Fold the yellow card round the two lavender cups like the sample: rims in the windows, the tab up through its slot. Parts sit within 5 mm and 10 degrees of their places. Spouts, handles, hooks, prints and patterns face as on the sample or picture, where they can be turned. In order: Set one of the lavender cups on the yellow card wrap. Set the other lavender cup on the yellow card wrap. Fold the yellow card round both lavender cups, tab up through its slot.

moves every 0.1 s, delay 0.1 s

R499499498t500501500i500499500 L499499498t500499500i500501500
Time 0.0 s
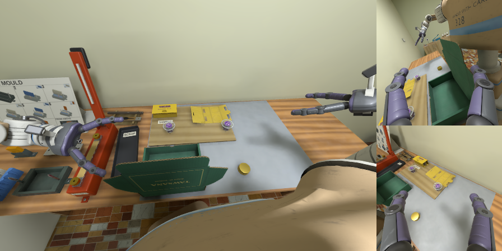C549 R596568336441556558573507568126t500426646i500574647e632533237 L446574297599510492489533406126t500575646i500426647e375548242

R497502500t500512500i500488500 L499499499499496500500t500488500i500512500
R494507503500500499500 L498500501498491501500i500512500
R489516506500500498500t500510499i500489499 L496501502497487502500t500489500i500511500
R484526510499501498500t500507499i500490499 L495501503496484502500t500493500i500511500
R479534515499501497500t500506500i500489500 L495501504495482502500t500494500i500511500
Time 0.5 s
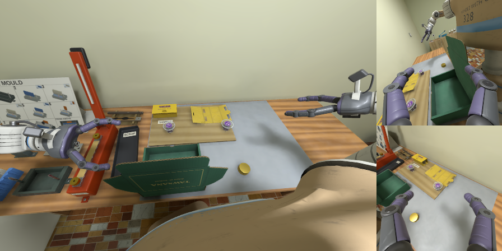C549 R592573338442557558574506567105t500438646i500560647e633534239 L446574299599512506502529404106t500561646i500439647e372552236

R475541518499501497500t500506500i500495500 L495501505495482502500t500495500i500511500
R473546519499501496500t500506500i500495500 L494502506495482502500t500494500i500511500
R472547519499501496500t500507500i500496500 L494503507495482503500t500493500i500504500
R471547519499501496500t500502501i500488500 L493503509495482503500t500492500i500504500
R472547519499502496500t500501500i500498500e501511546 L492503510496482502500t500492500i500504500
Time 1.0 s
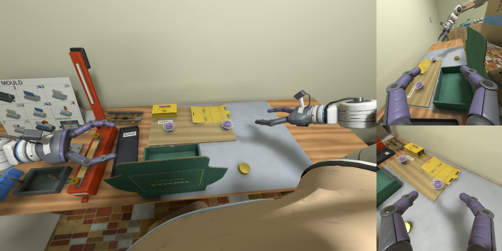C549 R577600349447563557575503566083t500449646i500548647e636542260 L442576304590520539535520409080t500550646i500453647e368559219

R473546519499502496500t500501500e497511550 L491504510496482502500t500502500i500505500
R473544519499501496500e493505556 L490505510496482502500t500493500i500519498
R477539518499501496500e489494560 L489506510495482502500t500498500i500501500
R482534516t500501500e484491558 L488506509495482502500i500497500
R485530514e481494553 L487506508496482502500t500498499i500498500
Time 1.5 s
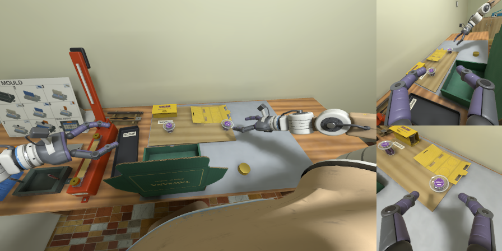C549 R564623359451567556576500565083t500450646i500549647e632542289 L436580311572528564563515424067t500544647i500461647e368560212

R487526514e478499545 L486507506496483503500t500499500i500496500
R488522512e480505535 L486508504495483503500
R491516509e485508522 L485509502495483502500
R494508504e492507511 L483509500496482502500
L481509497496482503500
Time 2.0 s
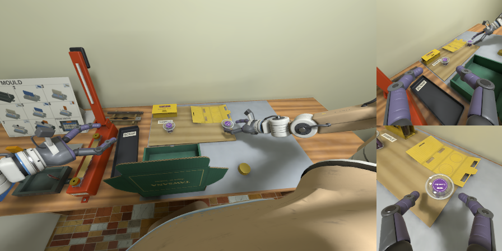C549 R559633365452567556576500565082t500450646i500549647e624543303 L428585314549536579582512444069t500543647i500458647e367560209

L486507496496487502500
R500498500 L493502497
hold
hold
hold
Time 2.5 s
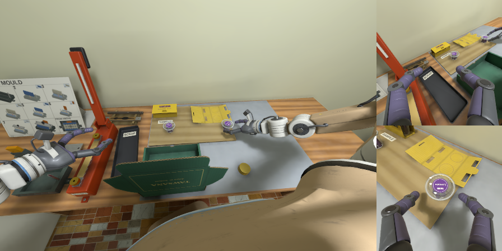C549 R559634365452567557576500565082t500450646i500549647e623544304 L423587313536540584589512456069t500543647i500457647e367560207

hold
hold
R500497498 L500498498
R500496498
L500498498
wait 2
R497502502t500505500i500495500 L491504494498492501500
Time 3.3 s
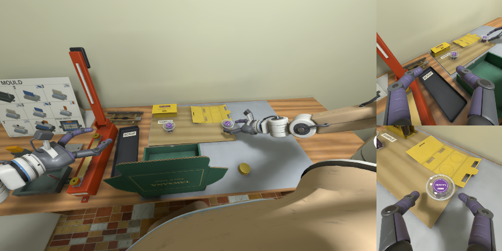C549 R559633365452567557576500565082t500450646i500549647e624544304 L423587313536540584589512456069t500543647i500457647e367559207

R495504506 L481509490496485502500
R493506508i500495500 L476512487496483503500
R493507508t500502500i500495500e492507509 L476513486496484503500
R493507507500500499500i500495500e493509507 L481511487496486502500
R495505505t500502500i500495500 L487506490497490501500
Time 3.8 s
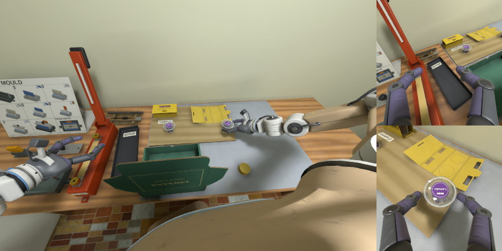C549 R556636369452567557576500565072t500455646i500543647e620546308 L414592308515546587596513476069t500543647i500457647e367559202

R497502502t500504500i500495500 L493503494
Rt500505500i500495500
Rt500505500i500495500
Rt500505500i500495500
Rt500505500i500495500
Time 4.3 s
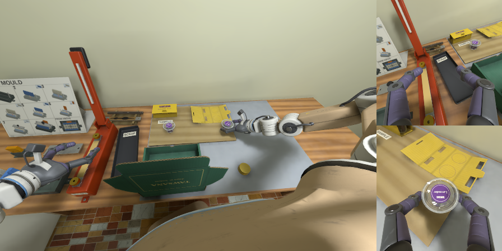C549 R554638370452567557576500565060t500460646i500536647e619548309 L410594306507549587598513484069t500543647i500457647e367559201

Rt500505500i500495500
Rt500505500i500495500
Rt500503499i500496499
Rt500505499i500491498
Rt500506499i500489498
Rt500507499i500489498
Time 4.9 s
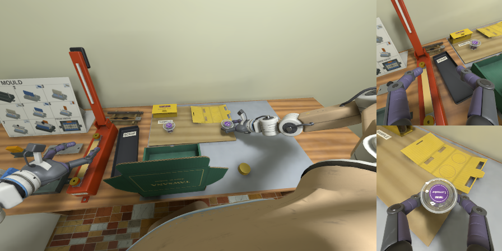C549 R554638370452567557576500565050t500465646i500532646e619548309 L410594306507549587598513484069t500543647i500457647e367559201

hold
Rt500508499
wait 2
R500491499
R500482500
R500472500
R499465501e512492483
R497471503500501500500e508499487
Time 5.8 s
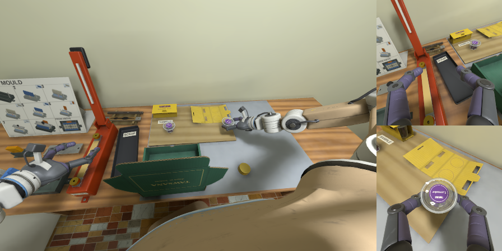C549 R555632370452567557576499565050t500465646i500532646e621545306 L410594306507549587598513484069t500543647i500457647e367559201

R498485505e502506494
R497490509500502501500e500511497
R497491509e500514496
R498491508501502500500e499513497
R498491507501502500500e498511499
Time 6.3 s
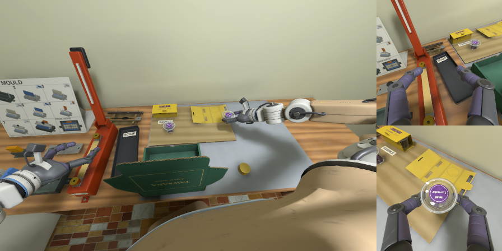C549 R553623374453567557577500563050t500465646i500532646e624548302 L410595306507549587598513484069t500543647i500457647e367559201

R497491508501502500500e498512499
R497492508500502500500e497513500
R496492514500504500500e493518503
R491495532500508500500
R485497549501511500500
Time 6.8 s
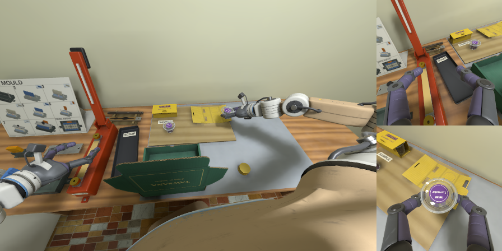C549 R551620381457567560581500558050t500465646i500532646e620559304 L410595306507549587598514484069t500543647i500457647e367559201

R481498555501512500500e454539529
R482501550500512500500e451535526
R486509537500509500500e455531518
R492517523501506499500e465526507
R496524512501504499500e474521501
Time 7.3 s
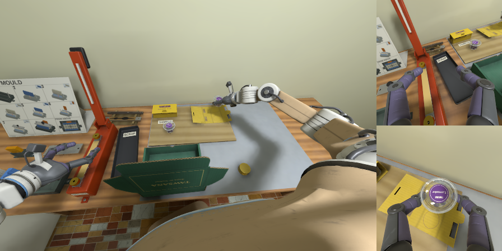C549 R543623406468567567591501542050t500466646i500532646e598576313 L410595306507549587598513484069t500543647i500457647e367559200

R499527504
R500523501
R500515500
hold
R500501498
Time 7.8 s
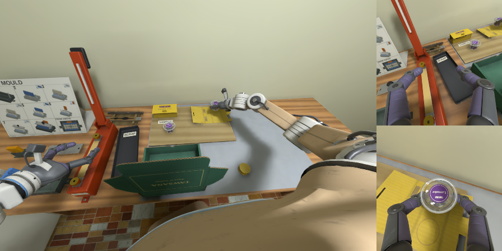C549 R543634408470567568592500540050t500466646i500532646e593581312 L410595306507549587598513484069t500543647i500457647e367559200

hold
hold
R501502500
R501505501
R501505501
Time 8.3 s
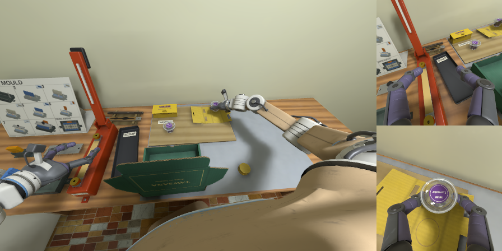C549 R543636408470567568592500540050t500466646i500532646e593582312 L410595306507549587598513484069t500543647i500457647e367559201

R501504500
R501502499
hold
hold
Rt500505499i500492499
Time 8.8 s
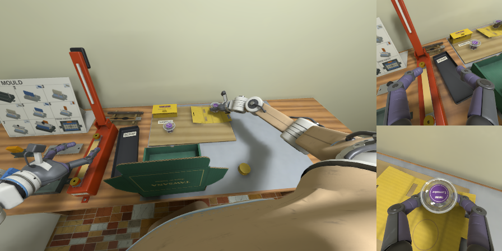C549 R543638409470567568592500540052t500465646i500533647e592582312 L410595306507549587598513484069t500543647i500457647e367559201

Rt500502500i500497500
Rt500499500i500501500
Rt500497500i500503500
Rt500495500i500505500
Rt500484500i500517500
Rt500487500i500515500
Rt500492500
hold
Ri500501500
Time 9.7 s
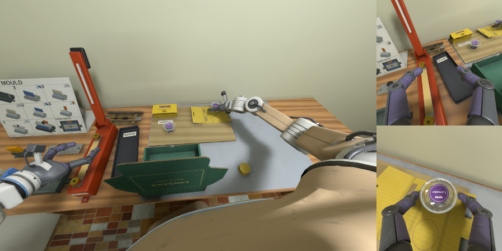C549 R543638409470567568592500540082t500450646i500548647e592582312 L410595306507549587598513484069t500543647i500457647e367559200

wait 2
R500498498
R501494495
R503490492
R503492494
R502495495
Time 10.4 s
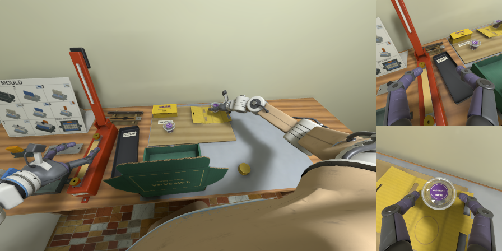C549 R544636407471567568592499540083t500450646i500549647e594582311 L410595306507549587598513484069t500543647i500457647e367559200

R504488490
R506480482
R501484475499501497500
R493494473499502494500e502508490
R486505476499502492500e488519490
